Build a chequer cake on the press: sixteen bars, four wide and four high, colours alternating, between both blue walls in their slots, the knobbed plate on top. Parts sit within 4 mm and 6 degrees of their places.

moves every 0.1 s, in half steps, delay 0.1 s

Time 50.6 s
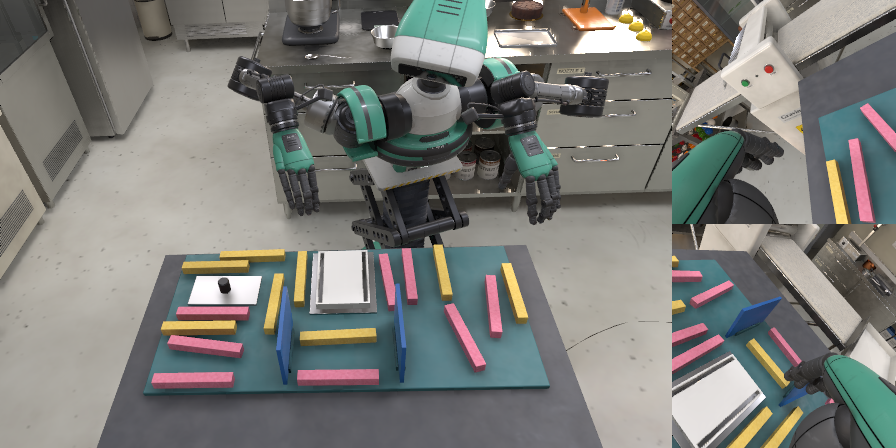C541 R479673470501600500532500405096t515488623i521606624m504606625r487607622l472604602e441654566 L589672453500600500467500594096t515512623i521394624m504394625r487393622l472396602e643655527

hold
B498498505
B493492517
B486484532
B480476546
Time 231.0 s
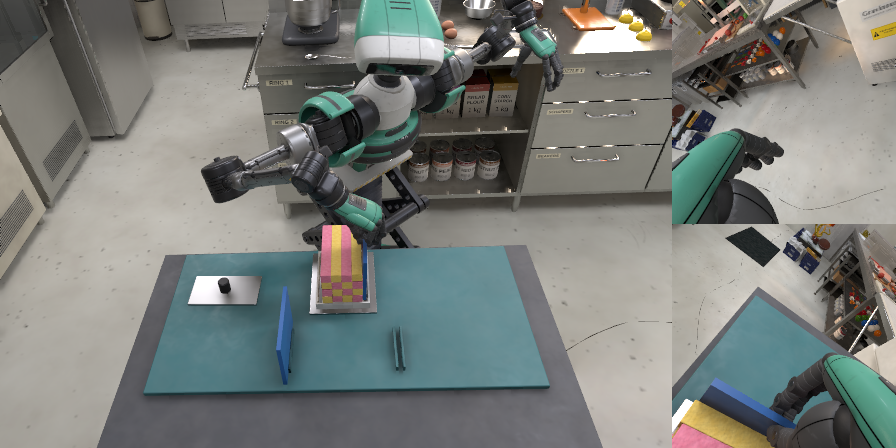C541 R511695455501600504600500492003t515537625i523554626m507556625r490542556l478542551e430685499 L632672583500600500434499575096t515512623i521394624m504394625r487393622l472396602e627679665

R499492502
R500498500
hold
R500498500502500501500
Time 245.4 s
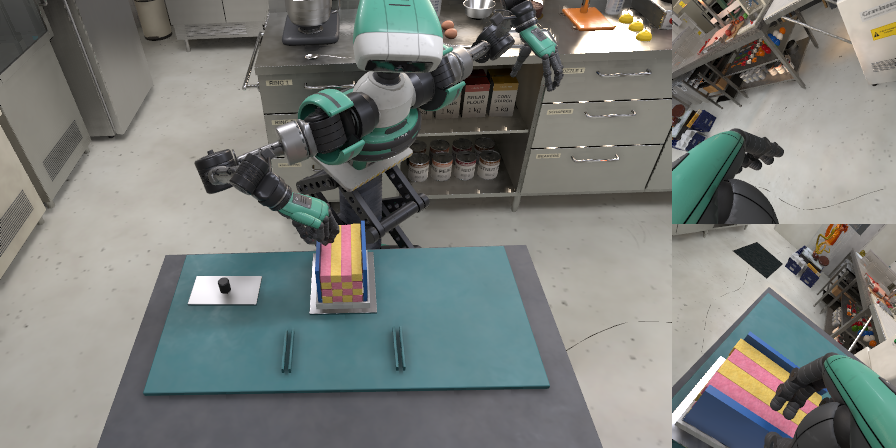C541 R485695455506600502600494498020t515529624i524564625m506564625r490541564l478540558e422689513 L632672583500600500434500575096t515512623i521394624m504394625r487393622l472396602e626678666

R456504498501488503500r500500502e502506501
R434510496501482503500e501510504
R419516495499478502500
R411526495499476504500e492496512
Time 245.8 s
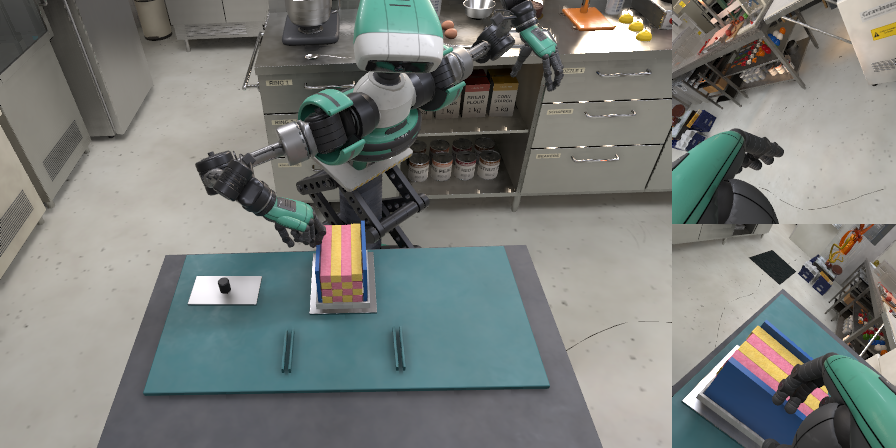C541 R474696454505600503599494508032t515523624i524571625m506571625r490541566l478540559e422691514 L632672583499600500434500575096t515512623i521394624m504394625r487393622l472396602e626679666

R411532495499476504500r500499500e492476518
R411534495499474504500e490464518
R411536495499474504500e492456512
R409536494499474504500e496458505
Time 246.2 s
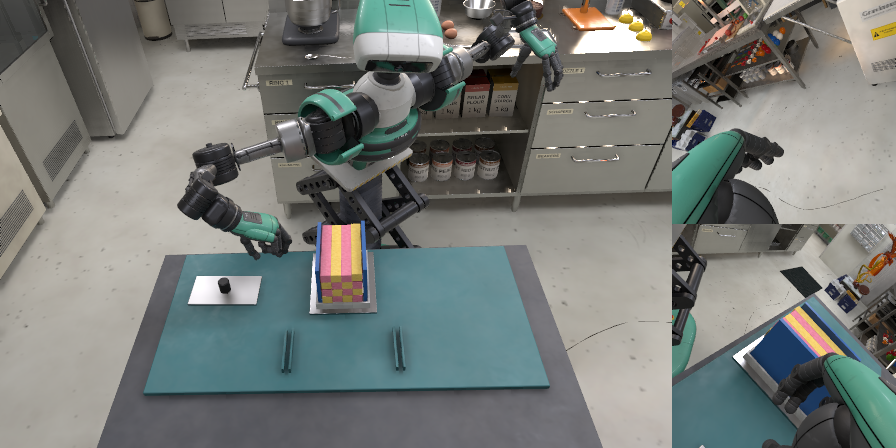C541 R452704453503600502596497529033t515523624i524571625m506571625r490540566l478540559e420684518 L632672583499600500434499575096t515512623i521394624m504394625r487393622l472396602e626678666

R411536495499476504500e499454502
R415538494499476504500e504456495
R424538495499478504500e507458492
R442538497499484504500e507468492
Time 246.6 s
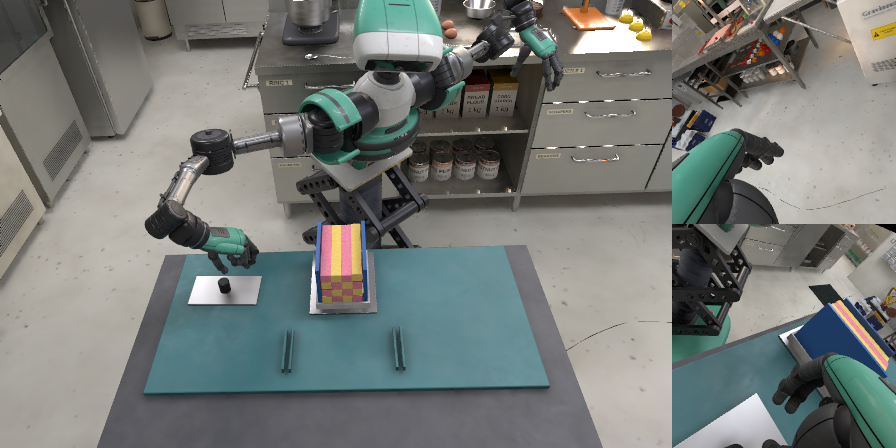C541 R433712452501600501589499545033t515523624i524571625m506571625r490540566l478540559e420675517 L632673583500600500434500575096t515512623i521394624m504394625r487393622l472396602e626678666

R463532498499490502500e506480496
R484518499e503490497
R496506501499498502500
R500500500
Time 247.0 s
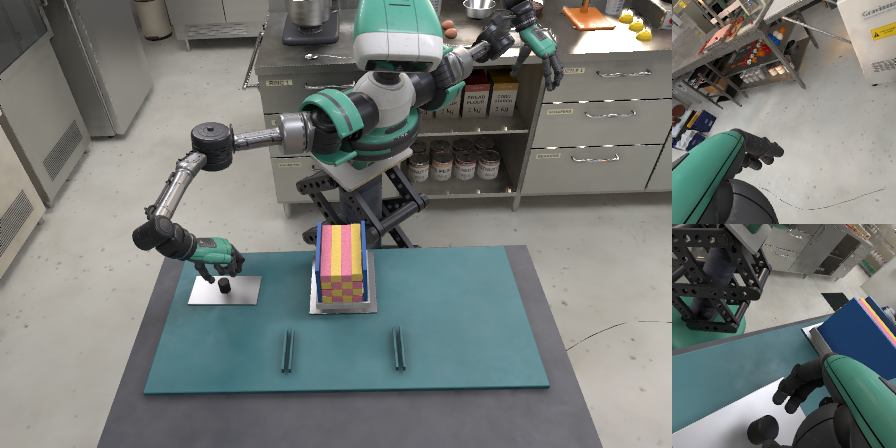C541 R428717452500600501587499549033t515523624i524571625m506571625r490540566l478540559e421673516 L632672583500600500434500575096t515512623i521394624m504394625r487393622l472396602e626678666

hold
hold
hold
R503518499
R503534499498502499500
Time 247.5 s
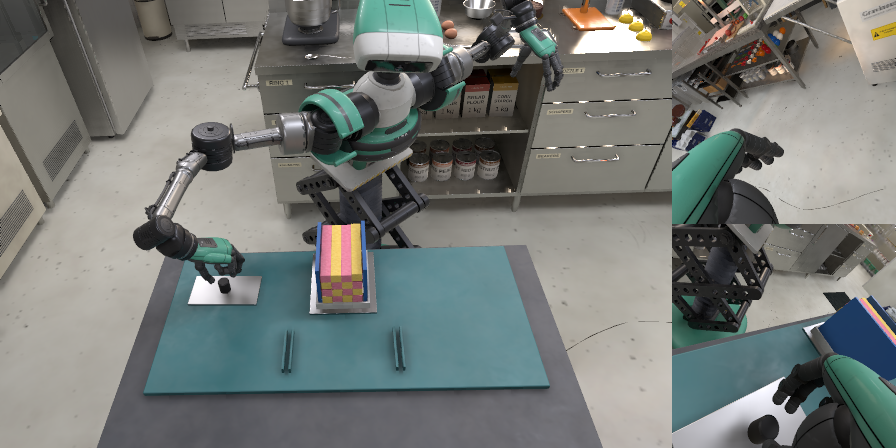C541 R428717452500600500587500550033t515523624i524571625m506571625r490540566l478540559e421673516 L632672583500600500434500575096t515512623i521394624m504394625r487393622l472396602e626678666

R502536501
R500526500
R500514500
hold
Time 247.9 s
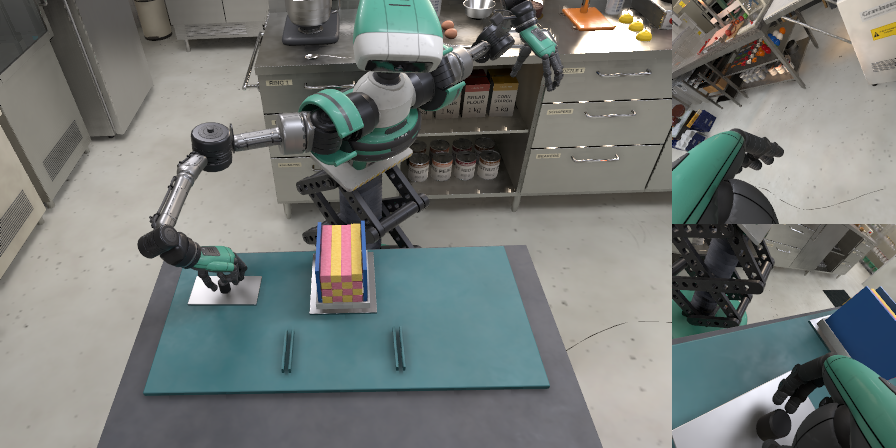C541 R428724451500600500587500549033t515523624i524571625m506571625r490540566l478540559e421673516 L632672583500600500434500575096t515512623i521394624m504394625r487393622l472396602e626678666

hold
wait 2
R500500500t500502500i500498500m500498500
R500502500t500504500i500496500m500495500
Ri500496500
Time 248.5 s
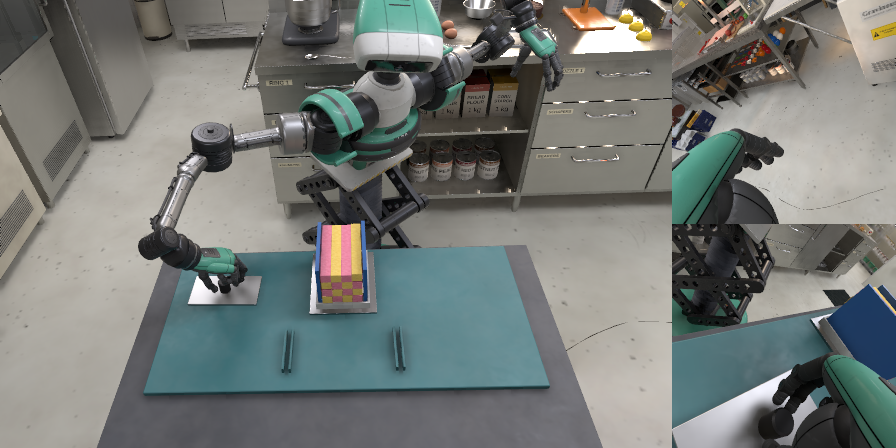C541 R429725452500600500587500549031t515524624i524570625m506570625r490540566l478540559e421673517 L632672583500600500434500575096t515512623i521394624m504394625r487393622l472396602e626678666

Rt500504500i500496500m500495500
Rt500503500i500496500m500495500
Rt500499500i500496500m500495500
Rt500498500i500495500m500495500
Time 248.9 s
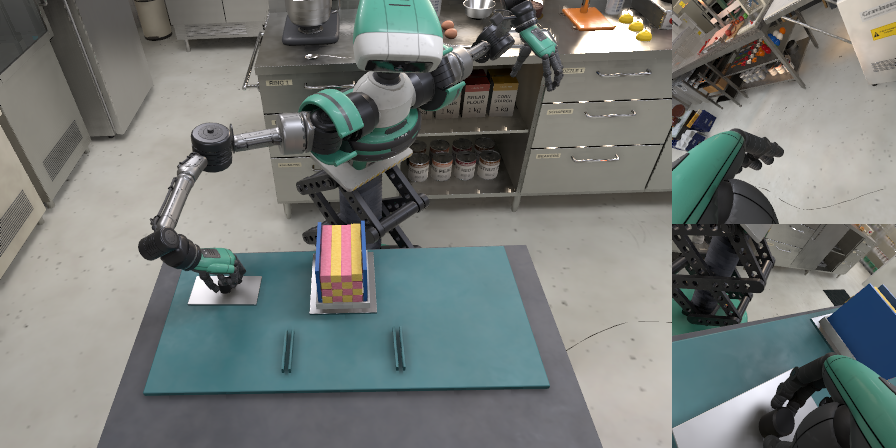C541 R428725451500600500587500549022t515527624i524564625m506563625r490540566l478540559e421673517 L632672583500600500434500575096t515512623i521394624m504394625r487393622l472396602e626678666

Ri500495500m501500500
Rt500501500i499500500m500499500
Rt501510498i499497499m500496498r500501499l501500499
Rt501517496i498494498m499492497r500500497l501500497
R500498500i499493498
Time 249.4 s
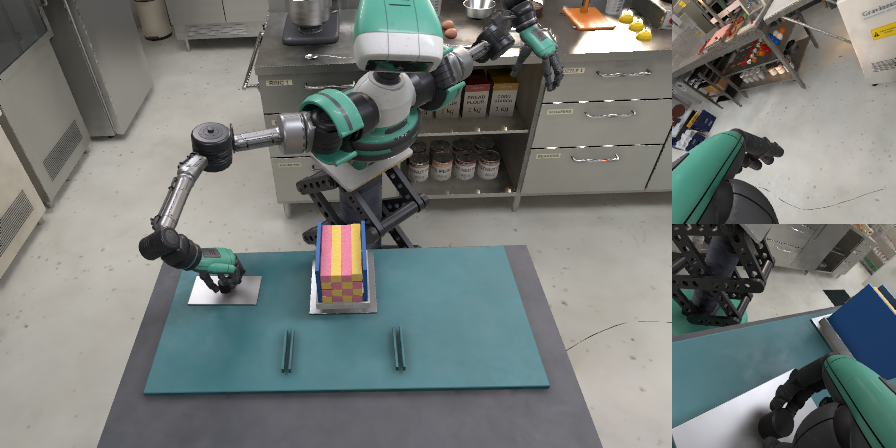C541 R429725452500600500587500549020t515527624i524563625m506561625r490540566l479540559e421673517 L632672583500600500434500575096t515512623i521394624m504394625r487393622l472396602e626678666

R502484501i499492498m500492497r500500497
R506468500500504500500i499492497r500500497l500500498
R520450503500514500500t501516496i498491497m500492497l500500498
R537438504500522500500t501517495i498491497r500500497l500500498
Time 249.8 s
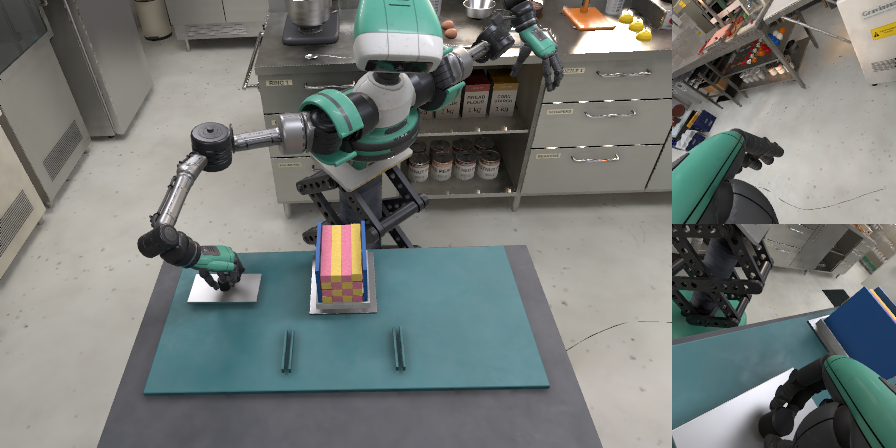C541 R429722451500600500588500548018t515528624i524562625m506560625r490540562l479540556e421673517 L632672583500600500434499575096t515512623i521394624m504394625r487393622l472396602e626678666

R549438504500530500500t502520494i498490497m499491496r500500497l500501498
R556442504500534500500m500490496l500501498
R556444504500536500500r500501497l500501498
R556446502501536498500i498489496l500501498
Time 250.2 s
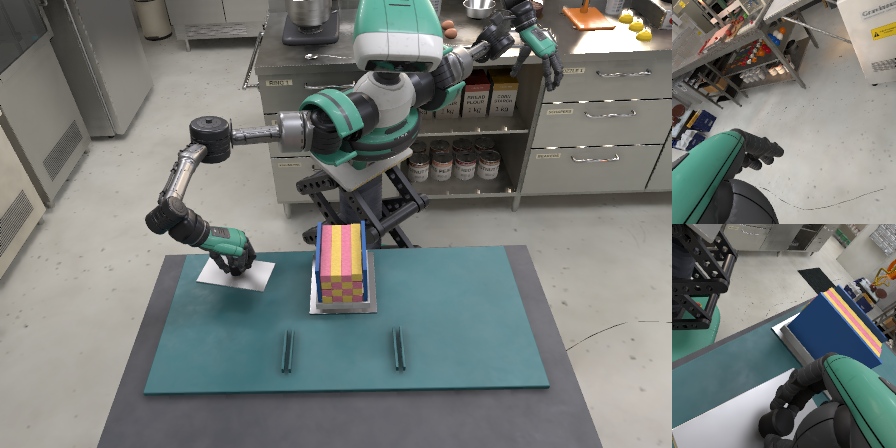C541 R439709452499600500596501529018t515529624i524562625m506560625r490540559l479540553e419671522 L632672583500600500434500575096t515512623i521394624m504394625r487393622l472396602e626678666

R556448502499536497500
R556448504498536499500
R556450504500536500500r500501499
R556454504501536498500
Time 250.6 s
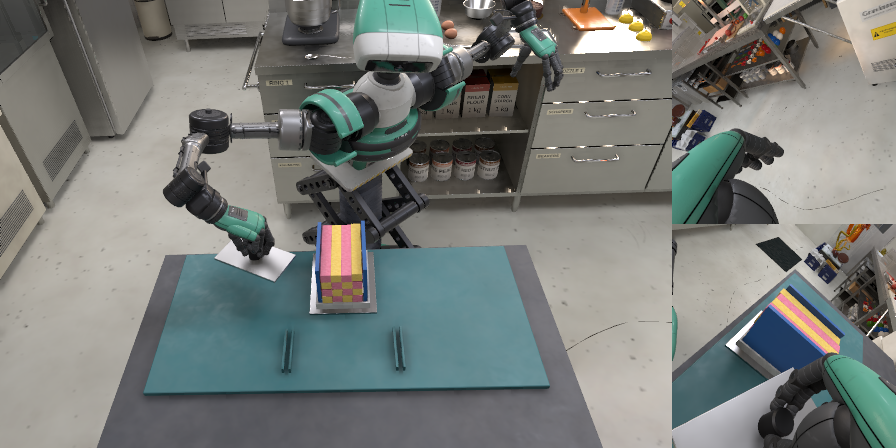C541 R451698453500600500600500502018t515528624i524562625m506560625r490541557l478541551e418668528 L632672583500600500434499575096t515512623i521394624m504394625r487393622l472396602e626678666

R556466504501536498500
R556480502498538499500r499502499
R556488502498536499500
R556492504500536500500
